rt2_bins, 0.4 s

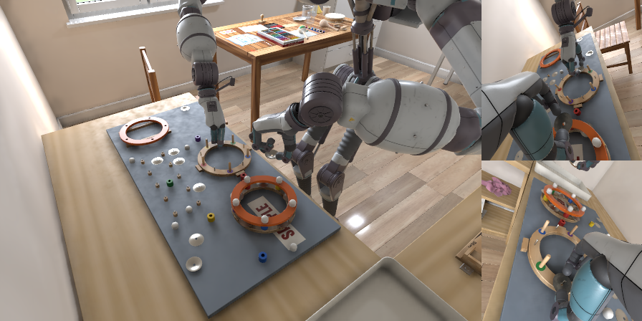R 569 -86 788, 1 2 -100, 42 91 2, 16, tips 24 33 133, 26 83 135, 8 54 84. L 576 216 927, 1 -2 -100, -34 94 -2, 15, tips 24 -32 134, 26 -82 135, 8 -54 85. Base. Camera 989 676 1428, -43 -63 -64, -82 57 -1

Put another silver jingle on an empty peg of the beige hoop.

0 128 128 129 128 128 130 219 128 125 129 128 131 129 128 128 128 128 98 135 128 128 131 253 128 128 128 128 128 128 128 128 128 128 128 128
